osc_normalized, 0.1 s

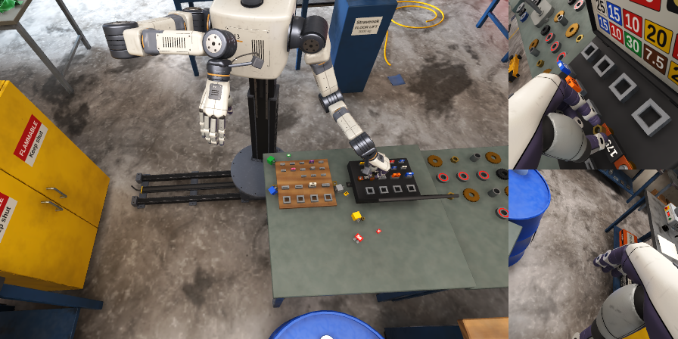R 521 18 1379, 0 0 -100, 100 0 0, 96, tips 15 -12 123, 21 106 124, 4 106 125, -13 107 122, -28 104 102. L 344 575 959, 0 0 -100, 9 -100 0, 2, tips 15 -35 125, 15 -60 126, 7 -43 75, -10 -40 66, -21 -40 59. Base. Camera 1008 240 2019, -48 -14 -86, -22 98 -4

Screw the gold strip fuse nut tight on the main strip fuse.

[0.000, 0.000, 0.000, 0.000, 0.000, 0.000, -1.00, 0.000, 0.000, 0.000, 0.000, 0.000, 0.000, 0.000, 0.000, 0.000, 0.000, 0.000, 0.000, 0.000, 0.000, 0.000, 0.003, 0.000, 0.000, 0.002, 0.000, -0.298, 1.00, 0.003, -0.039, -0.012, 0.012, 0.042, -0.012, 0.006, 0.000, -0.012, 0.000, 0.006, -0.013, -0.002, 0.000, -0.019, 0.000, 0.000, 0.000]
